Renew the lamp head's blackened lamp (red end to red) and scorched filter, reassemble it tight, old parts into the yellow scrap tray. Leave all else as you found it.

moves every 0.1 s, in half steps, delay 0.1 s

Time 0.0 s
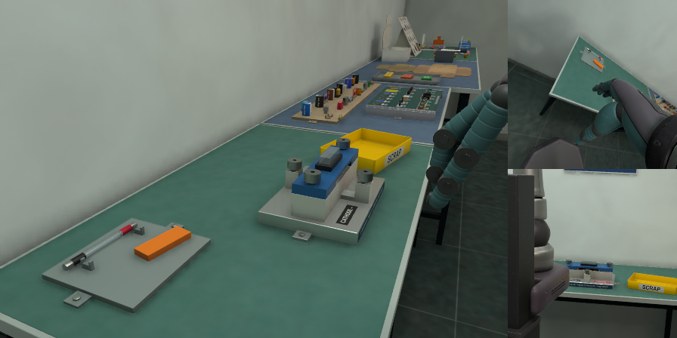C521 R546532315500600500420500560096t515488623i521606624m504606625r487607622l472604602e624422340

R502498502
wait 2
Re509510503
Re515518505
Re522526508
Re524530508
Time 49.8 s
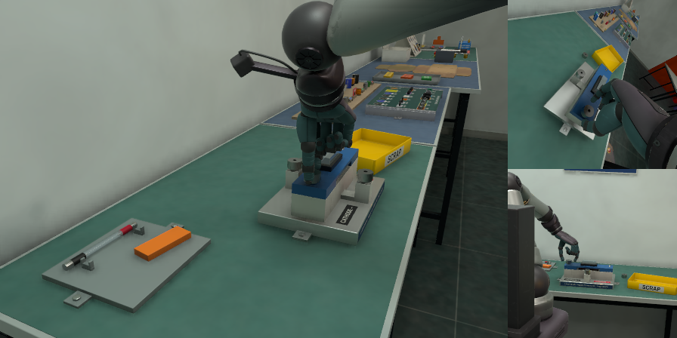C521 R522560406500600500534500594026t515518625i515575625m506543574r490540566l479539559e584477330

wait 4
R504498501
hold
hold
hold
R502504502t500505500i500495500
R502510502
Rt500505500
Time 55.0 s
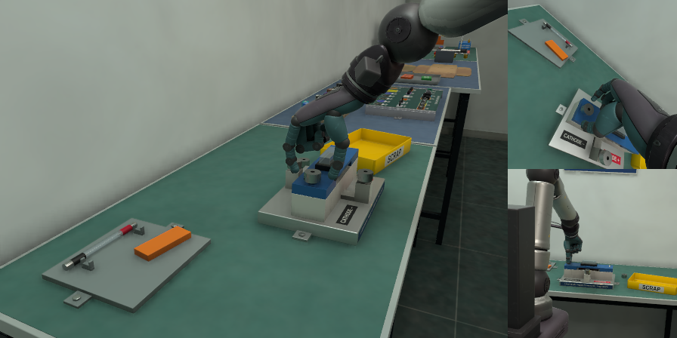C521 R523560406500600500410500544033t515514624i515581625m506543568r490541560l478540554e613464355

Rm500500505r500499505
Rm500500503l501500504
R508500501
R537504503m500500501r500500501
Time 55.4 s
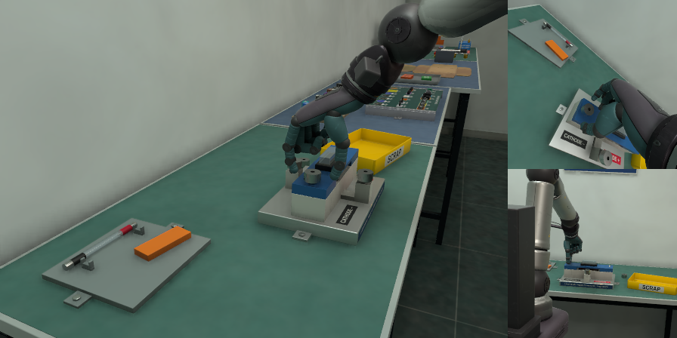C521 R523560406500600500410500544034t515513624i515581625m506543573r490540565l479539559e613464355

R562508505
R544508496
R507504481
R487500462i500499500
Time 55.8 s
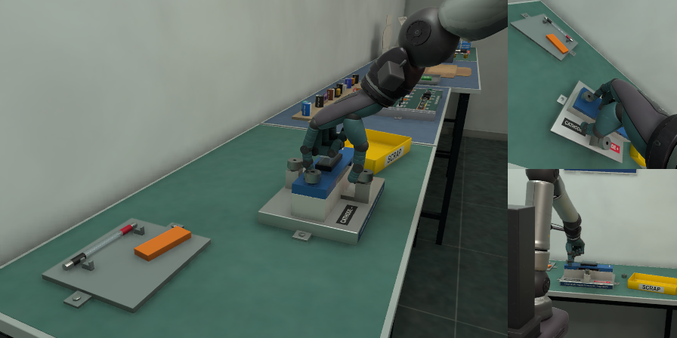C521 R530561406500600500410500544034t515513624i514582625m506543574r490540566l479539559e618463354

R497500448
R521500447i503495500
R540500460i504488500
R545500490i503482501
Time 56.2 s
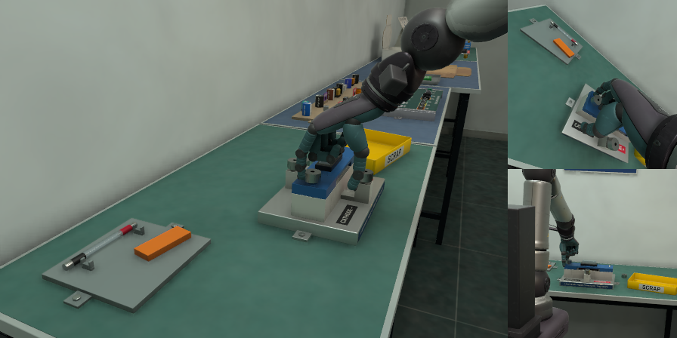C521 R530561398500600500410500544039t515513624i517591625m506543574r490540566l479540559e621462350

R538500520i500481500
R514500544i499493500
R493500552i499502500
R476500545i499506500
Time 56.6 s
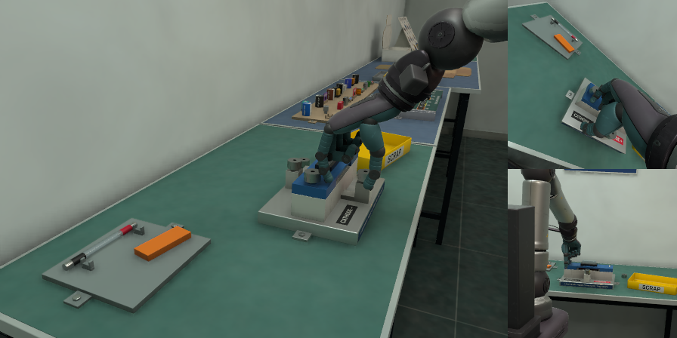C521 R534561402500600500410500544030t515513624i516573625m506543574r490540566l479540559e622462350

R467500530i499510500
R466500504i499511500
R472500481i499509500
R489498459
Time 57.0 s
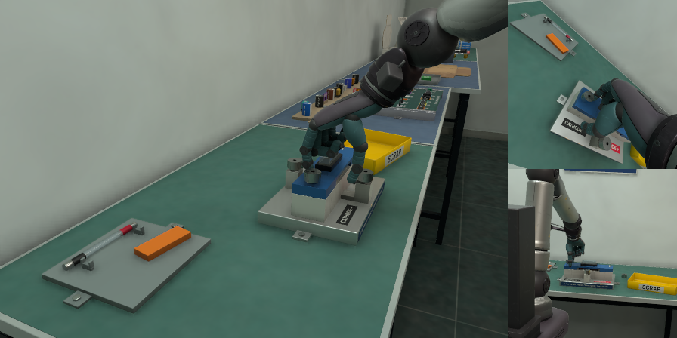C521 R528562406500600500410500544035t515513624i515583625m506543574r490540566l479540559e617463354

R505498450
R524498451i501498501
R536498465i502491501
R541498493i502485501
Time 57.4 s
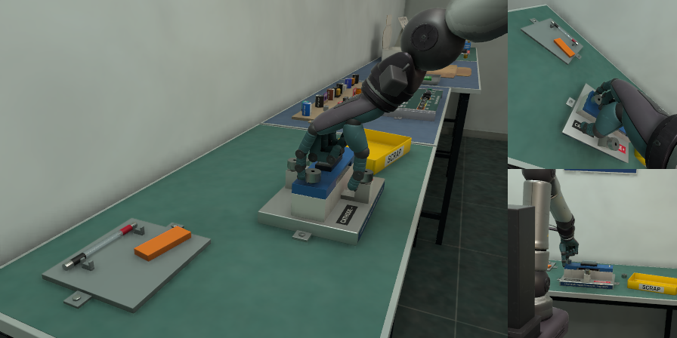C521 R530561398500600500410500544041t515513624i515595625m506543574r490540566l479540559e620462350

R538500520i500481501
R520500545i499485500
R500500557
R481500550i498499500
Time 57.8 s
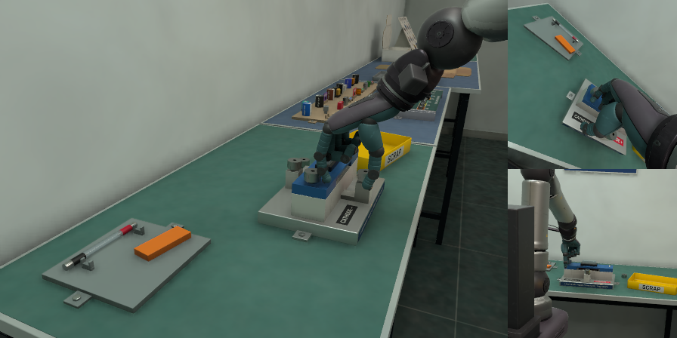C521 R534561402500600500410500543029t515513624i517571625m506543574r490540566l479540559e621462351

R470502534i498505500
R469502506i498508500
R474500478i499510500
R489498459i499508500
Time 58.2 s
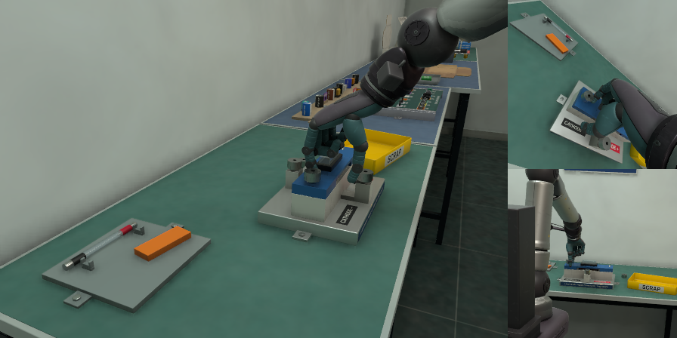C521 R529562406500600500410500544032t515513624i513577625m506543574r490540566l479540559e617463354

R503496447i501505500
R521498447
R536500461i503491501
R543500490i503484501
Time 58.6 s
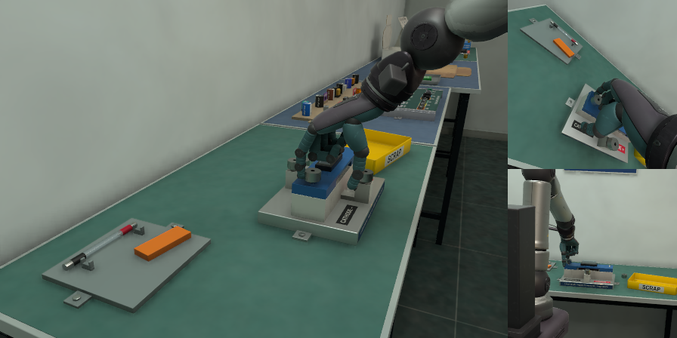C521 R529561398500600500410500544040t515513624i515594624m506543574r490540566l479540559e620462350

R538500520i501481501
R518498545i499486500
R498498557
R481500550i498499500
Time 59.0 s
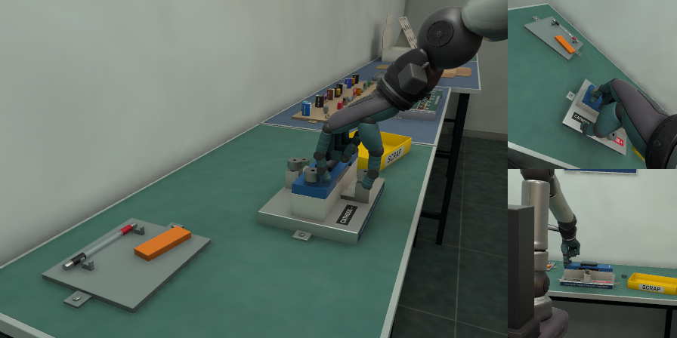C521 R534561401500600500410500543029t515513624i517572625m506543574r490540566l479540559e622462350

R472502534i498505500
R470502505i498509501
R474500480i499511501
R489500459i499511501
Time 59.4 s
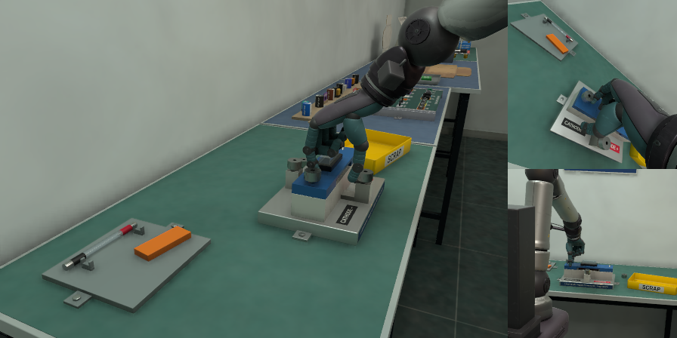C521 R529561406500600500410500544030t515513624i514575625m507543574r490540566l479540559e617463353

R500500445i501509500
R519500448
R536500461i503492500
R543498490i503486501
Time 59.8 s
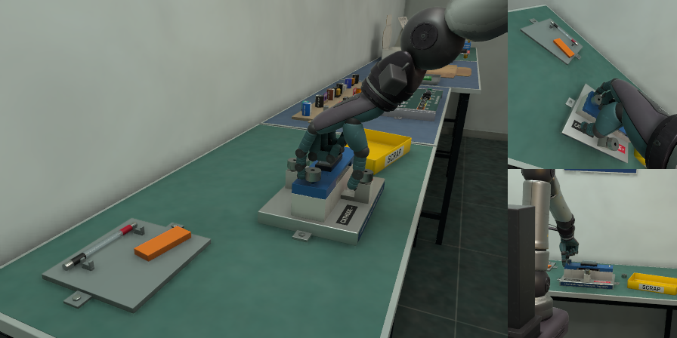C521 R529561399500600501410500544041t515513624i514595624m506543574r490540566l479540559e618462351

R538500520i500482500
R520498545i499486500
R500500557i499492499
R481502550i498499500
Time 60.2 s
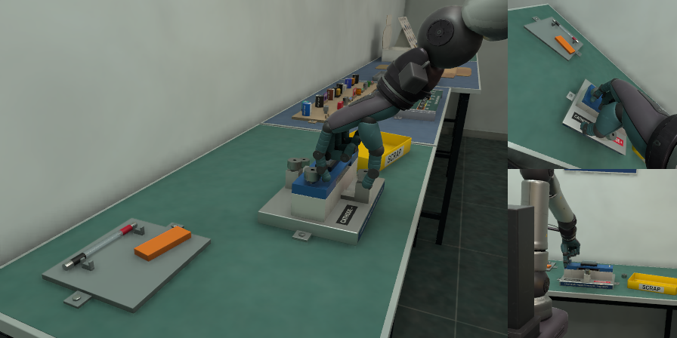C521 R534561401500600500410500543030t515513624i517573625m506543574r490540566l479540559e622462349

R472502534i498505501
R469502506i498510501
R472500481i498511501
R482500457i499510500
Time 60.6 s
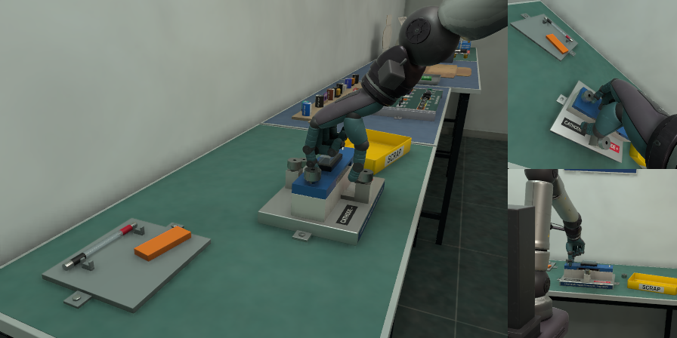C521 R529561406500600500410500544031t515513624i514577625m507543574r490540566l479540559e617463353

R486498446i501507500
R480496479i502500500
R470494524i503494501
R473494541i502494501
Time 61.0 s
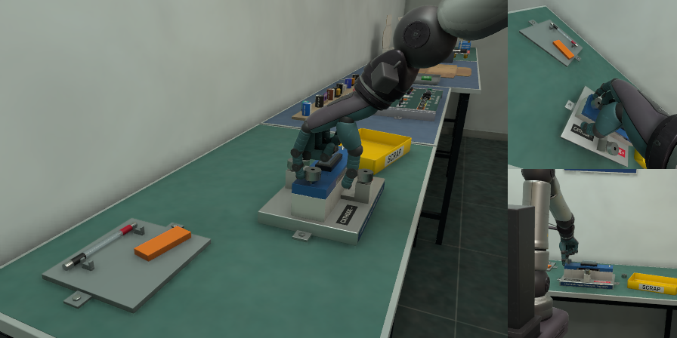C521 R525561402500600500410500544035t515513624i515584625m506543574r490540566l479540559e615463352

R485496529i501496500
Ri500498500
hold
hold
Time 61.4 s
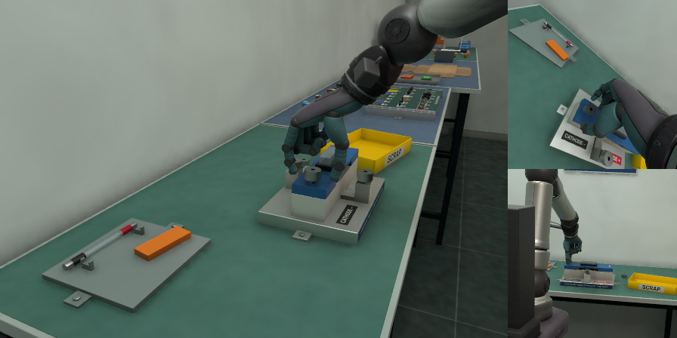C521 R522560406500600500410500544034t515513624i515581625m506543574r490540566l479540559e613464354

R502500500
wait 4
R502498500
hold
hold
R502500500500526500500t500511500i500488500
R504502499500550500500t500505500i500495500
R502502498500570500500t500503500
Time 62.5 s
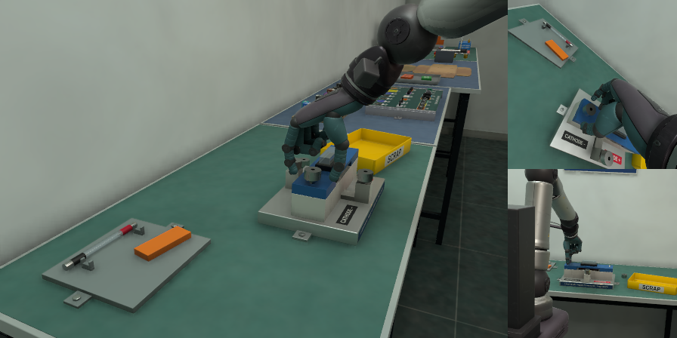C521 R523561406501600500414501551026t515518624i515575626m506543574r490540566l479540559e611464351

R502500500500578500500t500503500i500495500
R500498500500586500500i500495500
R500494502502594502500t500504500i500495500e435524420
R502496502502604500500t500501500i500497500
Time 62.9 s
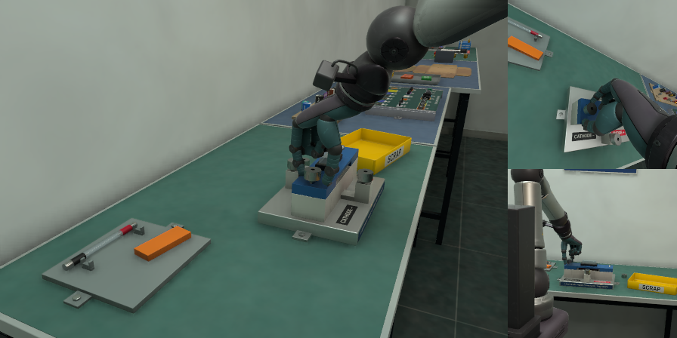C521 R523561405501600499447501584020t515521624i515570626m506543574r490540566l479540559e602466340

R502496502502614500500t500510498i501489498m500500499r500500499l500500499
R502496500502620500500t500501500i500498500m499500500r500500501l500500501
R502498500502622500500t500501500i500502500
R502498500502622500500m500500501r500500501
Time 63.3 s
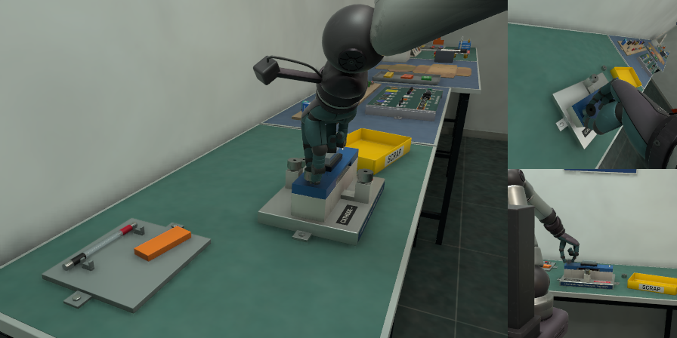C521 R523561406500600499503501600012t515526624i516565625m506543573r490540565l479539559e590472331

R502500500500608498500i499503500
R502502498498572498500i499501500
hold
R504500499498510500500
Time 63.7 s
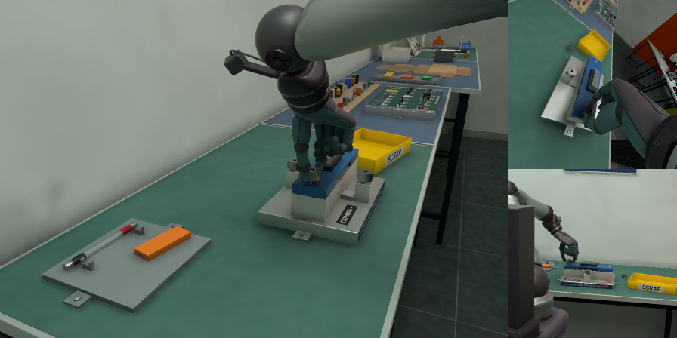C521 R522560406500600501564499577016t515525624i515569625m506543574r490540567l479539560e574485329

hold
hold
Rt500505500i500495500
hold
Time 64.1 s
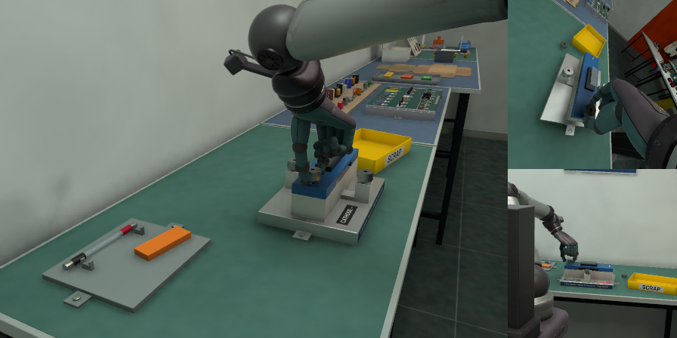C521 R522561405500600500566500576015t515525624i515568625m506543574r490540567l479539560e573485329

Ri500495500
Rt500501500i500498500
Rt500508498i501491498m500500499r500500498l500500499
Rt501515496i503484495m500500497r500500497l500500497
Rt502520494i504480493l501500497
Ri503481493m500500497r500500497
